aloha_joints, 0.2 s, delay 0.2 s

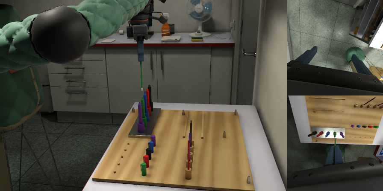R joints 104 29 -86 115 -75 94 72, 620 23 294, 1 0 -100, 25 -97 1, 3. L joints -13 85 40 109 94 -116 17, 538 692 320, 0 0 -100, 0 -100 0, 110. Torso joints 608. Base. Camera 842 -1094 555, -18 92 -34, 98 18 -4
[-0.234, 1.484, 0.697, 1.896, 1.635, -2.032, 0.300, 1.00, 1.815, 0.513, -1.503, 2.008, -1.311, 1.647, 1.253, 0.02, 0.608, 0.000, 0.000, 0.000]

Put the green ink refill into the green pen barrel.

[-0.233, 1.483, 0.698, 1.896, 1.635, -2.033, 0.300, 1.00, 1.806, 0.514, -1.529, 2.021, -1.329, 1.619, 1.260, 0.00, 0.608, 0.000, 0.000, 0.001]
